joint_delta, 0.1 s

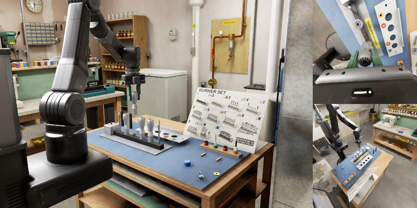R joints -24 31 89 0 61 -47, 512 132 256, -1 -1 -100, 95 -32 -1, 35. Torso joints 479. Base. Camera -365 -853 524, 71 67 -22, 68 -73 -2

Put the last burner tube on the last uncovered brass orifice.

R485541502501456516496
